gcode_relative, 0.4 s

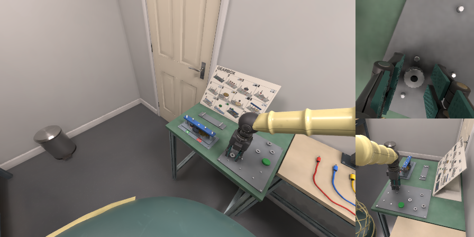R 594 65 27, 0 1 -100, 3 -100 -1, 38. Camera 115 52 640, 57 45 -69, 63 -78 0

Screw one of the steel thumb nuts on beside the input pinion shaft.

G91 G1 X0.0 Y0.4 Z-2.1
